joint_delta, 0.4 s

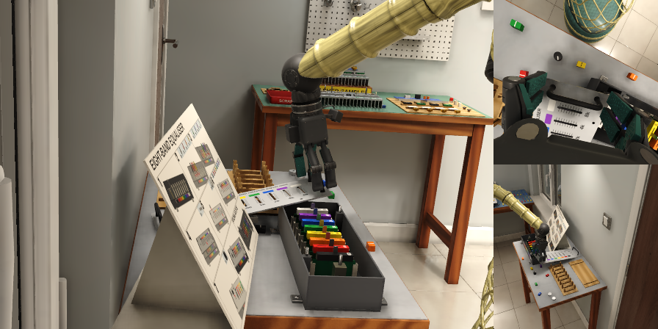R joints 116 -10 -61 123 68 -66 128, 463 -524 94, -13 18 -98, 71 70 4, 100. Torso joints 602. Camera 1751 52 517, -83 -48 -28, -52 85 7

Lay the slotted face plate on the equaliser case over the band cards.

R500501499500499500500474
